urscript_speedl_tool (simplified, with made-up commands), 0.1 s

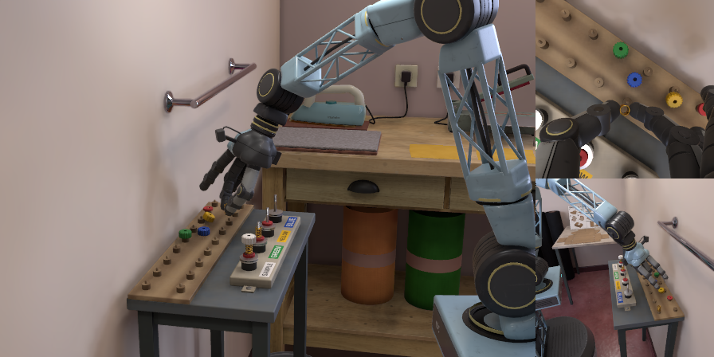R -87 531 1593, -42 90 -11, -35 -5 94, 9, tips 0 -18 176, 30 102 173, 0 15 178, -30 103 173. Camera 607, 0 28 96, 100 0 0

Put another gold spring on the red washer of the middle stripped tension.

speedl(in_tool([-0.069, -0.108, -0.130, 0.10, 0.00, 0.00]), a=5)
rq_move(255)
set_thumb([0.000, 0.000, 0.000])
set_index([0.000, 0.000, 0.000])
set_middle([0.000, 0.000, 0.000])
set_ring([0.000, 0.000, 0.000])
